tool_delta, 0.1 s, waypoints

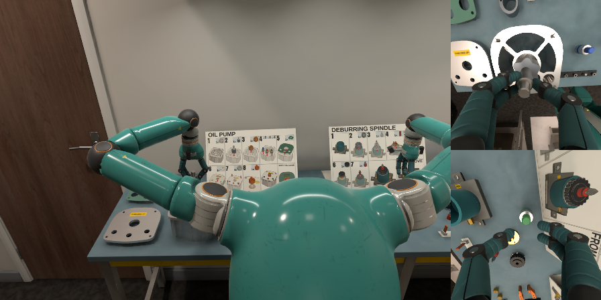R 706 709 1052, 1 100 0, 18 0 98, 37, tips 0 -28 145, 12 27 147, -12 27 147. L -153 596 936, -3 100 3, 98 4 -17, 14, tips 0 17 144, 12 -15 146, -12 -13 146. Base. Camera 828, -3 46 89, 100 6 0

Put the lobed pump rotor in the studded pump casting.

R500500500500500500501t500499500i500501500m500501500 L500500501500500500487t500474486i500523489m500521490 B500500500
